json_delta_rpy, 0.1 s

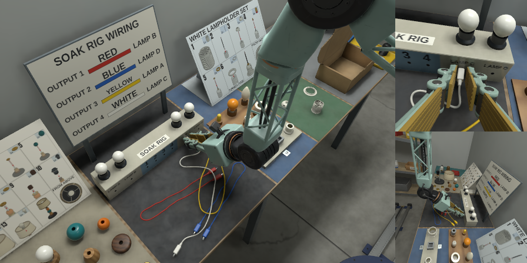R 884 220 51, 79 0 -62, 0 -100 0, 19. Base. Camera 375 679 944, 46 -44 -78, -69 -72 0

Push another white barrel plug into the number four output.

{"arm": {"position": {"x": -9.3, "y": 3.1, "z": 8.6}, "rotation": {"roll": 0.0, "pitch": 0.0, "yaw": 1.2}}}
